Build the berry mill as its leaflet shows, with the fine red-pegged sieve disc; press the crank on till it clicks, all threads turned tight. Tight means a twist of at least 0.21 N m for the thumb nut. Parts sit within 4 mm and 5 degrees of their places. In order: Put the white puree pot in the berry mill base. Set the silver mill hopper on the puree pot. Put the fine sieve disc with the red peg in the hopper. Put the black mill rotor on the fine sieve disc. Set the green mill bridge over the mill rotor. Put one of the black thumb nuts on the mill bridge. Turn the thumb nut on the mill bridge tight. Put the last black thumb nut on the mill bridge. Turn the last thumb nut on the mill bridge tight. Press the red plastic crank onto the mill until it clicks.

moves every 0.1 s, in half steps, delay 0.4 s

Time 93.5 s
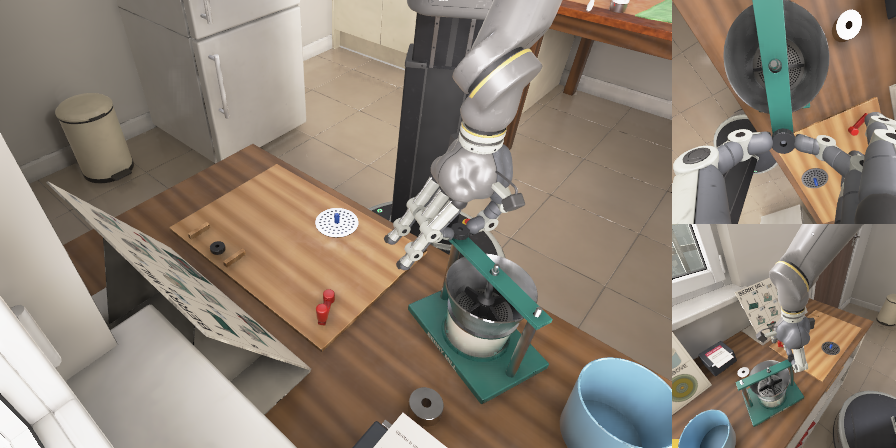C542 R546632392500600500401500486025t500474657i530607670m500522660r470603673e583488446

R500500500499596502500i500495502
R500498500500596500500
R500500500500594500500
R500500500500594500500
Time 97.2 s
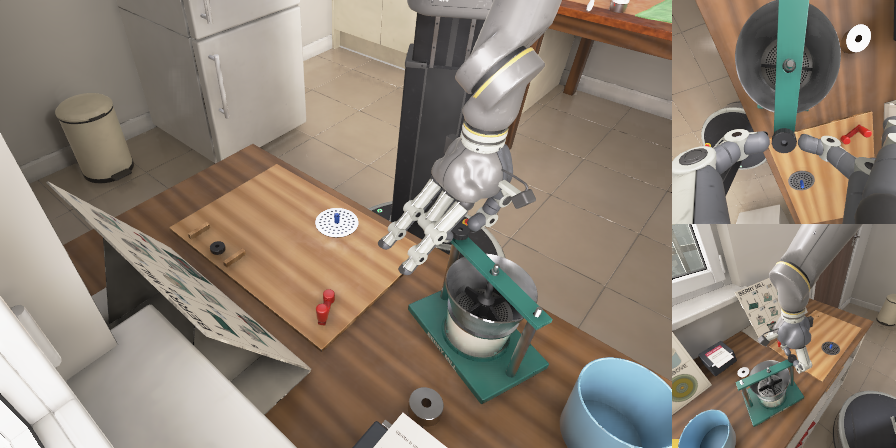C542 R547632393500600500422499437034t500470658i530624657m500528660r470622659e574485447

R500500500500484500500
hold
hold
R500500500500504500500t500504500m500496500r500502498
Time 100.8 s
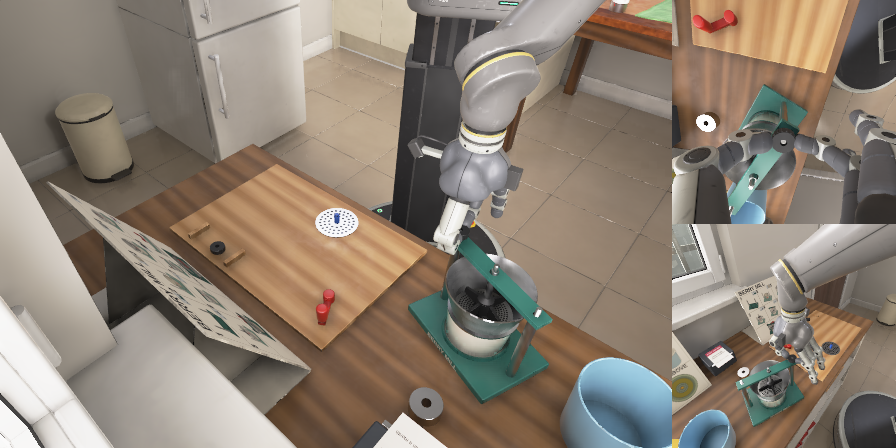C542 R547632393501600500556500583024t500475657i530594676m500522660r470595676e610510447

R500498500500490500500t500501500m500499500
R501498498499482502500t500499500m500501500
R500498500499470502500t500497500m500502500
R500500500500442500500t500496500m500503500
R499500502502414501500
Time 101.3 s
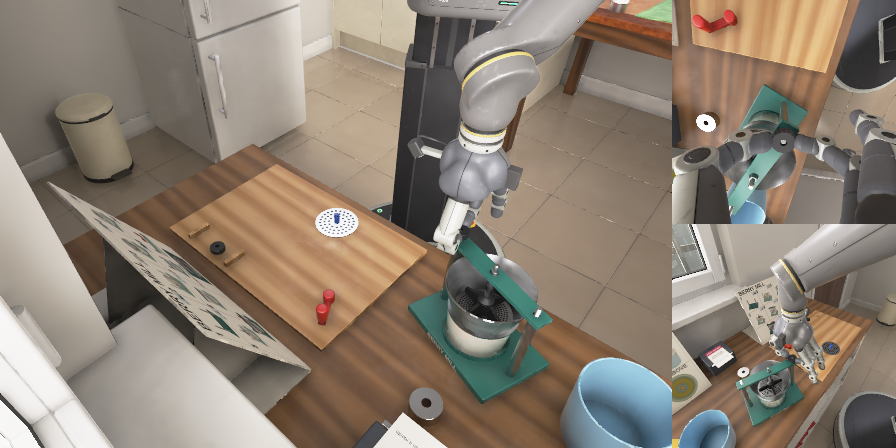C542 R547632393501600500553500585025t500474658i530594676m500523660r470595676e610510447

R497500501500404500500
R500500500500402500500i500507497m500502499r500507497
R500500500500402500500i500516491m500501499r500518490
R500498500500404500500i500517491r500520488
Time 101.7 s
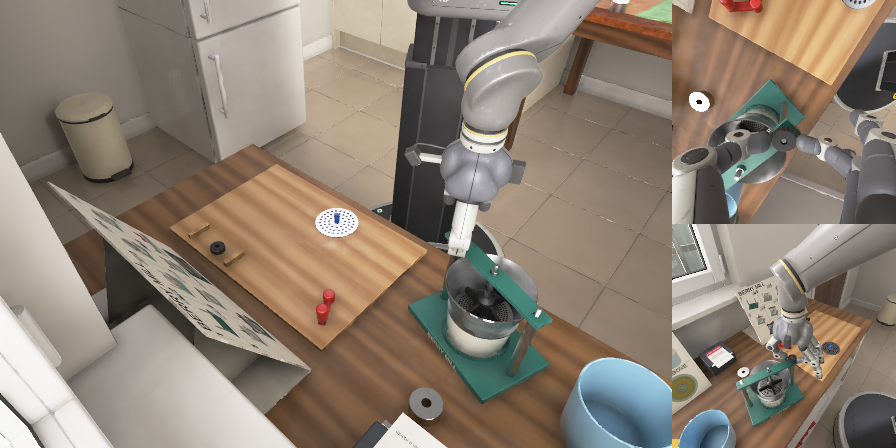C542 R547632392500600500513500599031t500471658i530594676m500526661r470595676e606505447

R499498502500404500500i500516490r500518488
R499500502500402500500i500514490r500513490
R500500500500402500500i500512491r500509493
R500500500500404500500i500509493r500506495
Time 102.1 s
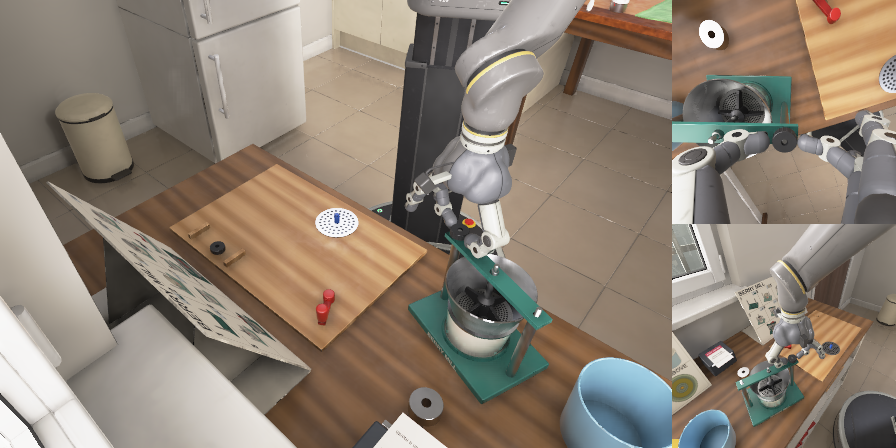C542 R547632392500600500434500575034t500470658i530610668m500527660r470612667e597496446

R500498500500404500500i500505496e461480501
R499500502502404501500
R500500500500404500500r500501499
R500500500501404498500
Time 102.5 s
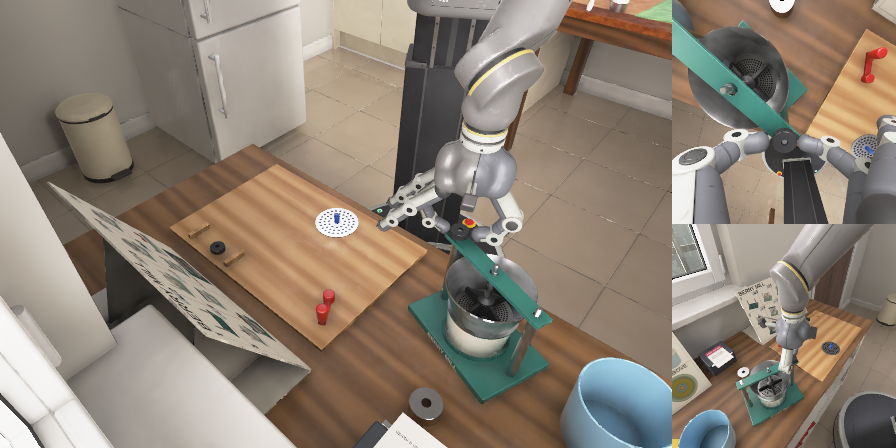C542 R547632392500600500402500517034t500470658i530623659m500527660r470623658e586490447

R497498501501404498500
R499500502500404500500
R500500500500404500500
R500500500500410500500
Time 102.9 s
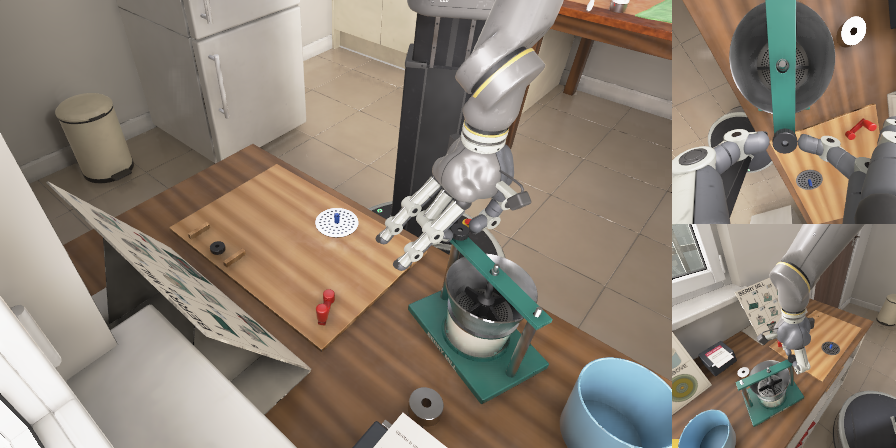C542 R547632392500600500417500445034t500470658i530625657m500527660r470624657e577486447

R498500499500446500500
R500498500500484500500
hold
hold
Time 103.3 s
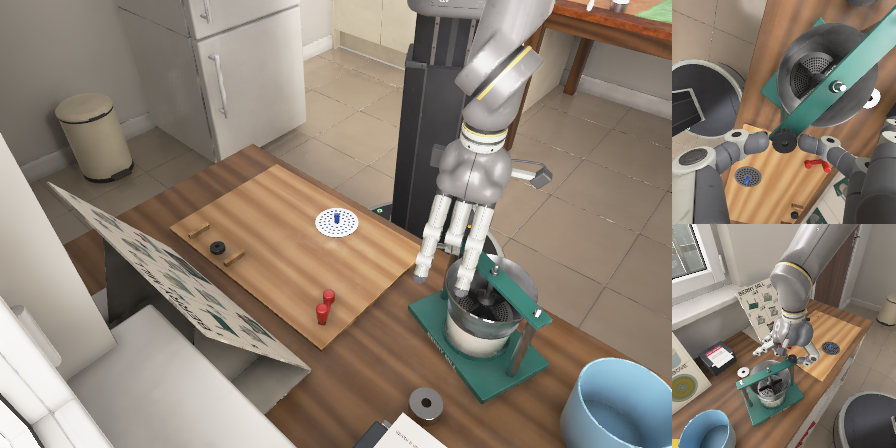C542 R547632392500600500476500403034t500470658i530625657m500527660r470624657e567483448

R499502502500504500500t500504500m500496500
R499502502500506500500t500505500m500495500
R500500500500508500500t500505500
R500500500500510500500m500501500
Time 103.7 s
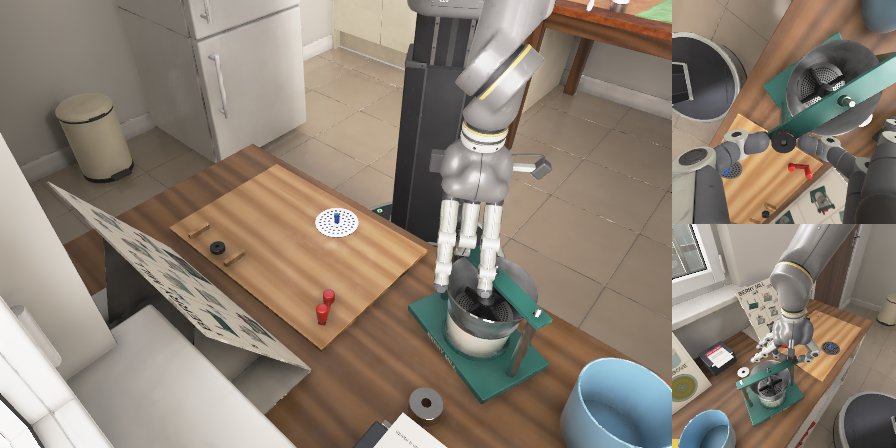C542 R547632392500600500483499401034t500470658i530625657m500527660r470624657e566483448

R500500500500520500500t500499500m500498499
R500500500500534500500t500502498i500497502m500493497r500495504
R500500500500560500500t500504497i500493506m500488495r500493506
R500500500500584500500t500506497i500492506m500488495r500492506
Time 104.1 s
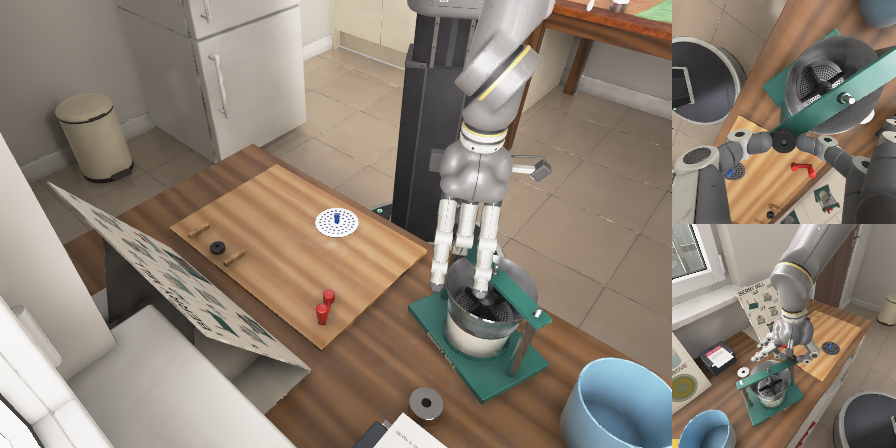C542 R547632393500600500475500403028t500474658i530625657m500525660r470624657e567483448

R499500502500594500500t500506497i500492506m500488495r500492506
R501500503500596500500t500507498i500492506r500492506e551516497
R502500501500596500500i500492505r500492505
R502500501500596500500i500492505m500489496r500492505
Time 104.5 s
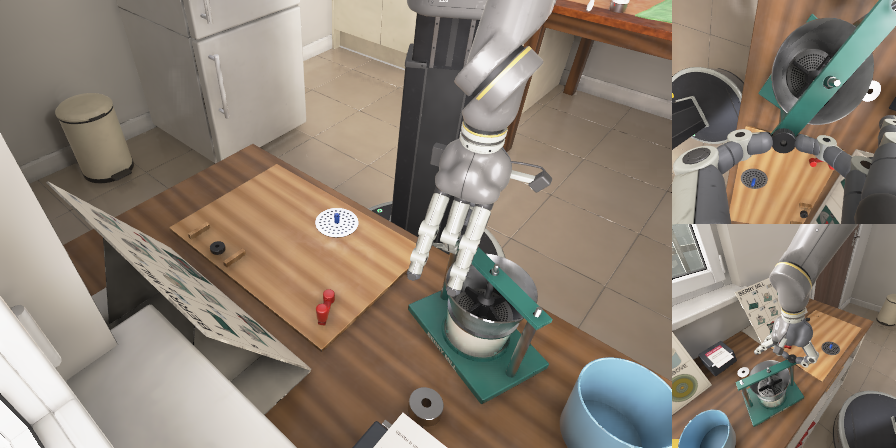C542 R547632392500600500430500429025t500474657i530617663m500522659r470617663e572485447

R502500501500596500500i500492505r500492505
R502500501500594500500i500492505r500492505
R502500501500594500500i500492505r500492504
R502500501500596500500i500492504m500488495r500492504
